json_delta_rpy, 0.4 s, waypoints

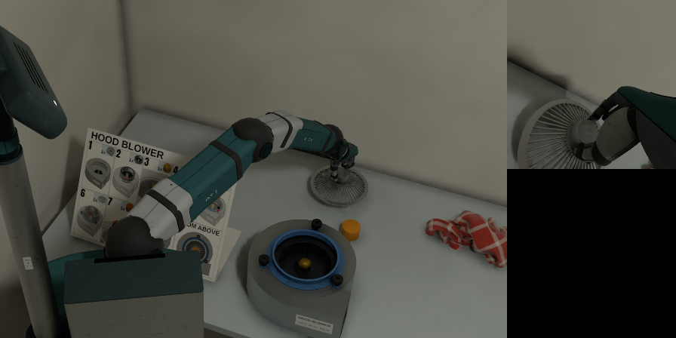R 553 -571 84, 0 0 -100, 64 -77 0, 22, tips 15 21 124, 16 72 125, 6 44 63. Base. Camera -963 -46 1569, 72 -13 -68, -14 -99 4

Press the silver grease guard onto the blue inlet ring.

{"arm": {"position": {"x": -47.4, "y": 25.1, "z": 69.1}, "rotation": {"roll": 0.0, "pitch": -0.1, "yaw": -1.6}, "grip": 0.08, "thumb": {"thumb_x": 0.9, "thumb_y": 16.5, "thumb_z": -3.7}, "index": {"index_x": 1.9, "index_y": -16.9, "index_z": -3.9}, "middle": {"middle_x": 0.0, "middle_y": 1.0, "middle_z": -0.7}}, "base": {"forward": 0.1, "left": 0.0, "turn_left": 0.0}}
